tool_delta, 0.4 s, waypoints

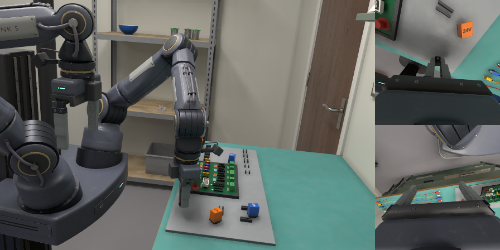R -211 244 663, 0 100 0, 22 0 98, 110. L 23 475 812, 0 100 0, 26 0 -96, 13. Base. Camera 526, 2 30 95, 100 -7 0

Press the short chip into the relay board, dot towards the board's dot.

R500500500500500500500 L532477485500500428487 B500500500
